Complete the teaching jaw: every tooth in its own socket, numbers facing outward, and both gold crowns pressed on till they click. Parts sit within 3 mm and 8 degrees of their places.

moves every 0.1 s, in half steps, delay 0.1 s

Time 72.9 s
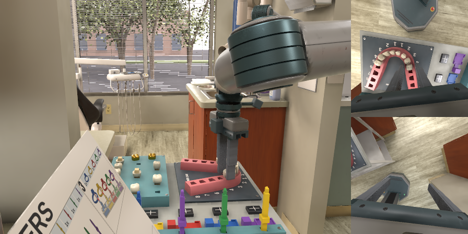C514 R589539560500600500543500590128e646485622 L539591445500600500537500407037e538504362

L492452501500482500500
L473458508500470500500
L455472513500460500500
L441484518498454500500
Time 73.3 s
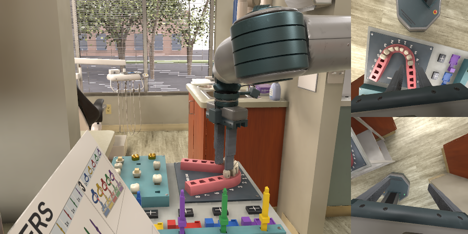C514 R589539560500600500543500590128e646485622 L536584446500600501547500412037e538501361

L430492521498452500500
L426496523500452500500e482492535
L426498523500452502500e484496533
L426498521500452502500e484500533
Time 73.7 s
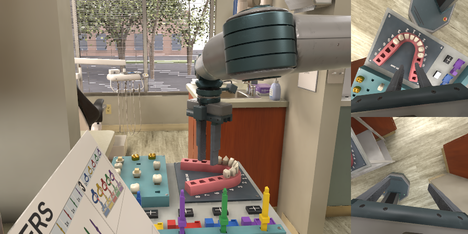C514 R589540560500600500543500590128e646485622 L524583449501600500569499428037e536500366

L426498521500450502500e484504535
L424500521500452502500e483504537
L424498523500452502500e481500543
L426498523500452502500
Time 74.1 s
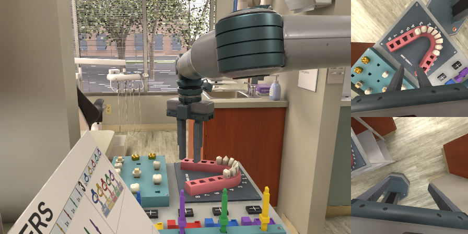C514 R589539560500600500543500590128e646484622 L512583453501600500587499450037e533500371

L426498521500450502500
L424494523500450502500
L426498521500450502500
L434504520500452502500
